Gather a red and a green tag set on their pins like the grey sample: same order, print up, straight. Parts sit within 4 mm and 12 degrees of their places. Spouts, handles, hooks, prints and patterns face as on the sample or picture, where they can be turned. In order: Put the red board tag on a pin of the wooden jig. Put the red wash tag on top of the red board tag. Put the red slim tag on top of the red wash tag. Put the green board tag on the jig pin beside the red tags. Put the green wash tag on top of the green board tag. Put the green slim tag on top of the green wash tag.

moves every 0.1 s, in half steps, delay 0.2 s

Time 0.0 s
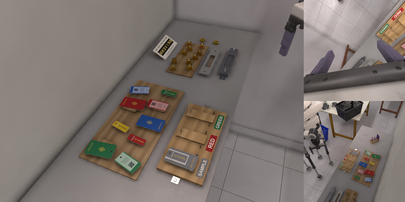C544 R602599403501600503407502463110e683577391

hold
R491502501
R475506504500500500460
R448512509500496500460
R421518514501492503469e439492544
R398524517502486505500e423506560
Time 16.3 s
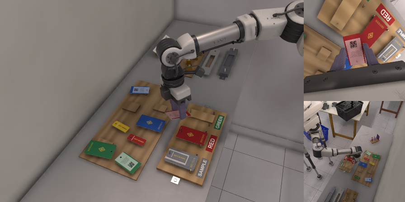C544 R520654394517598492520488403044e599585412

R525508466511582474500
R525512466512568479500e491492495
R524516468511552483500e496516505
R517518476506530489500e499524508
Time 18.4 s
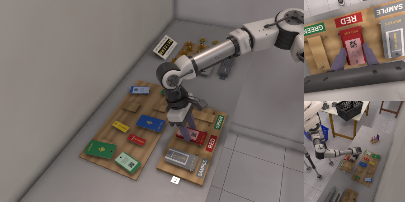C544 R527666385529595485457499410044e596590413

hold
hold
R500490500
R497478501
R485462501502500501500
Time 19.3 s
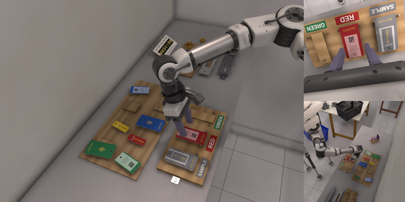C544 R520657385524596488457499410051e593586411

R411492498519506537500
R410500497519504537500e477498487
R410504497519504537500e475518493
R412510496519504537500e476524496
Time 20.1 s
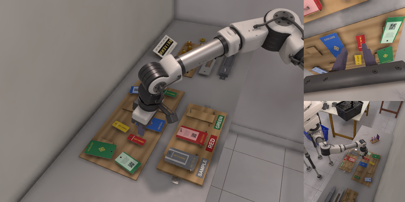C544 R485657384477596513451500413038e582587406

R477522500
R493512502501500503500
R498504499
hold
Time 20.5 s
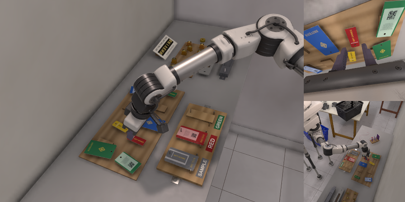C544 R479661384471594516451500413038e579590405

hold
R498512499500500500493
R499522497502500501500
R499528497
R500526500
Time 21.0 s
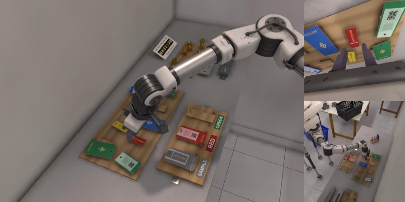C544 R479663384471594516451500413038e579591405

R500518500
R500510500
hold
hold
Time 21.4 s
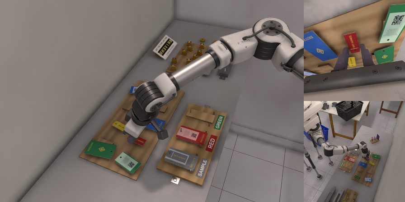C544 R479667384471594517451500413031e578593405

R500500500500500500492
hold
hold
hold
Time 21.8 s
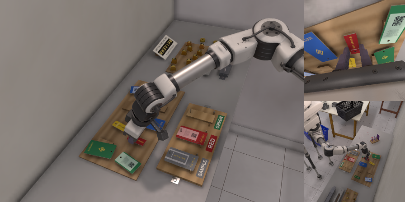C544 R479668384471594517451500413026e578593405

R502486501
R506470502
R528450504500498500500
R556440505
R585446507500496500500
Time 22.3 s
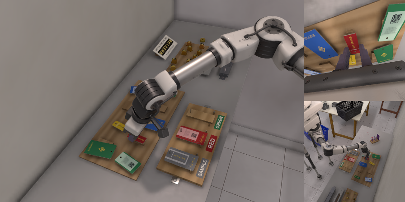C544 R481662384470594517451500413025e581590405

R603462509500496500500e596488541
R614482509501494498500e603506544
R616496510e604504535
R609510510499496497500e600494523
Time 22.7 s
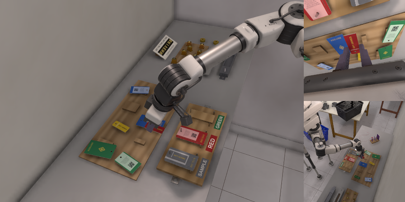C544 R503654386470594517454501411025e599585413

R599520508498496499500
R568526505
R537526503
R513518500
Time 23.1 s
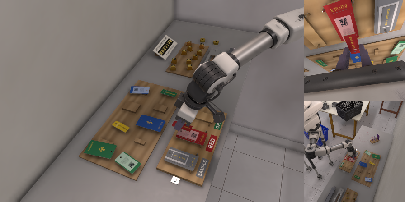C544 R521658387469594516456501410025e618585416

hold
R502500501
hold
hold
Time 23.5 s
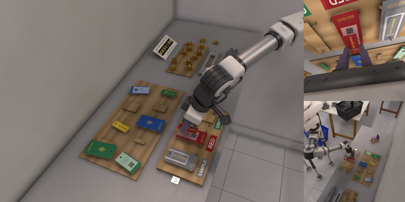C544 R522659387470594515456501410025e619586417

R499504502
R499510502501500498500
R499514502
R500518500
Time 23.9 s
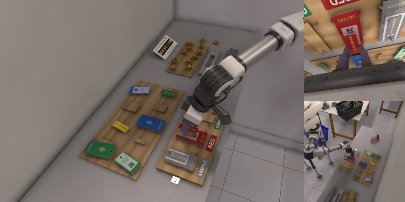C544 R522660387470594516456501410025e618586417

R500520500
R500520500
R500516500
R500510500500500500507
